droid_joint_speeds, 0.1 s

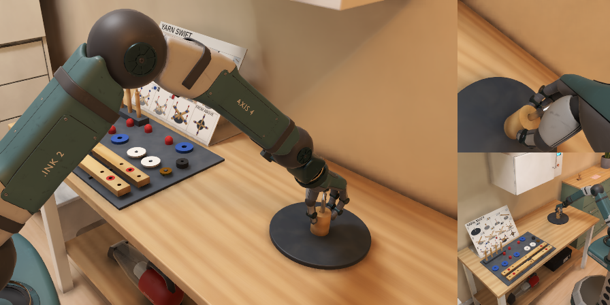R joints 2 38 95 9 2, 700 -3 57, 2 2 -100, 100 -5 1, 29, tips 15 24 124, 24 69 126, 6 67 125. Torso joints 474. Base. Camera 99 -555 655, 47 73 -49, 84 -54 1

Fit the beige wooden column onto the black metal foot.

[0.00, 0.00, 0.00, 0.00, 0.00, 0.65, 0.000, -0.023, 0.001, -0.002, 0.023, 0.001, 0.000, 0.023, 0.001, 0.000, 0.000, 0.000, 0.00]
